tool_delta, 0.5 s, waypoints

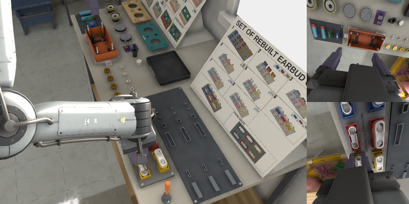R -46 758 447, 0 100 0, 94 0 35, 23. L -242 606 1039, 0 100 0, 36 0 -93, 94. Base. Camera 1552, 0 75 66, 100 0 0

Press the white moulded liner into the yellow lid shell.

R482483493500500498500 L500500500
